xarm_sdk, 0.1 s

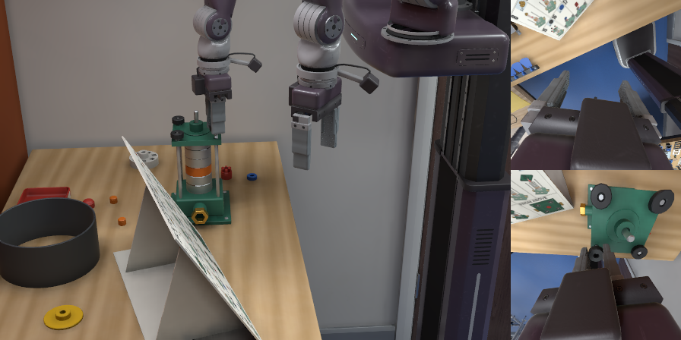R 429 -7 231, 0 1 -100, 24 -97 -1, 27. L 265 335 318, 0 0 -100, -57 -82 0, 94. Base. Camera 458 1505 855, -7 -90 -44, -100 8 -1
right.set_servo_cartesian([428.5, -7.5, 230.6, -179.6, -0.1, 13.9])
right.set_gripper_position(246)
left.set_servo_cartesian([265.4, 335.0, 318.2, -179.9, 0.3, -34.8])
left.set_gripper_position(850)
base.move(0.0, 0.0, 0.0)

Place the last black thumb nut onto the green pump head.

right.set_servo_cartesian([429.4, -7.9, 222.7, -179.6, -0.2, 13.9])
right.set_gripper_position(3)
left.set_servo_cartesian([265.6, 334.9, 318.1, -179.9, 0.3, -34.8])
